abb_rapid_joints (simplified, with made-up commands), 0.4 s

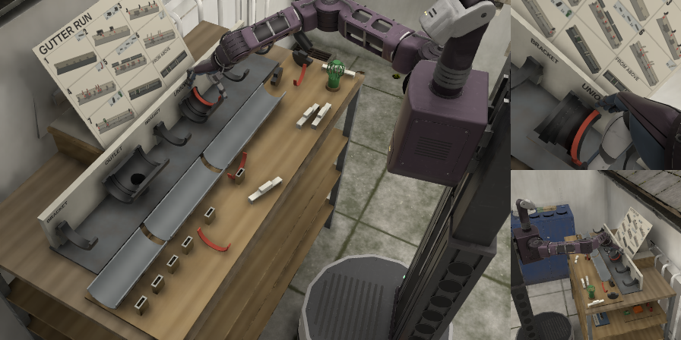R joints 94 32 -106 77 61 -61 71, 647 -158 114, -1 1 -100, 97 -24 -1, 81, tips 11 -23 96, 22 90 104, 3 96 99, -10 98 97, -23 96 80. Torso joints 677. Base. Camera 187 924 1116, 18 -63 -75, -96 -29 2
MoveAbsJ [93.6,32.1,-105.5,77.0,60.9,-60.9,70.9], v10, fine, tool0;
g_MoveTo 80.6;
Set_thumb [10.9,-23.3,96.3];
Set_index [21.8,89.8,103.8];
Set_middle [2.8,95.8,98.9];
Set_ring [-10.3,97.9,97.4];
Set_little [-22.9,95.7,79.9];
Set_torso [676.8];
Set_base [0.0,0.0,0.0];

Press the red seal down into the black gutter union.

MoveAbsJ [94.5,35.3,-103.6,80.1,75.7,-62.5,63.8], v150, fine, tool0;
Set_thumb [13.1,-19.8,98.3];
Set_index [19.2,95.7,100.6];
Set_middle [3.3,96.5,101.2];
Set_ring [-10.4,97.4,97.8];
Set_little [-23.9,96.3,79.2];
Set_base [0.1,0.0,0.0];
